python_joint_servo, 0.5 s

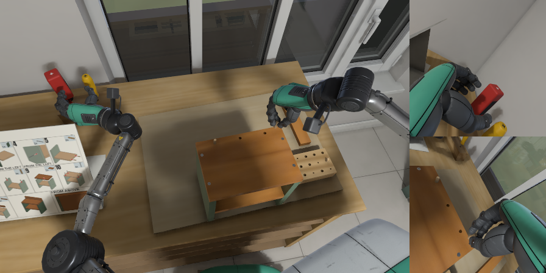R joints 88 37 -57 108 79 -85 22, 473 -36 287, -1 0 -100, 71 70 -1, 0, tips 15 39 124, 24 55 125, 6 52 125, -10 40 65, -21 39 58. L joints 54 54 -49 85 -17 -83 162, 645 521 227, 89 40 -21, 38 -92 -13, 52, tips 15 -13 124, 21 -80 125, 4 -81 125, -13 -81 121, -27 -82 109. Torso joints 277. Base. Camera 98 175 880, 50 -3 -87, -6 -100 1
right.servo_j([1.541, 0.651, -1.001, 1.879, 1.378, -1.483, 0.385])
right.gripper.move(0.000)
right.move_thumb(0.015, 0.039, 0.124)
right.move_index(0.024, 0.055, 0.125)
right.move_middle(0.006, 0.052, 0.125)
right.move_ring(-0.010, 0.040, 0.065)
right.move_little(-0.021, 0.039, 0.058)
left.servo_j([0.950, 0.946, -0.849, 1.486, -0.304, -1.447, 2.823])
left.gripper.move(0.052)
left.move_thumb(0.015, -0.013, 0.124)
left.move_index(0.021, -0.080, 0.125)
left.move_middle(0.004, -0.081, 0.125)
left.move_ring(-0.013, -0.081, 0.121)
left.move_little(-0.027, -0.082, 0.109)
torso.move(0.277)
base.move(0.000, 0.000, 0.000)

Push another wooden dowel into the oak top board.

right.servo_j([1.601, 0.424, -1.104, 1.796, 1.278, -1.462, 0.534])
right.move_thumb(0.015, 0.041, 0.124)
right.move_index(0.023, 0.053, 0.126)
right.move_middle(0.006, 0.051, 0.125)
left.servo_j([0.949, 0.944, -0.850, 1.485, -0.305, -1.447, 2.824])
left.move_middle(0.004, -0.080, 0.125)
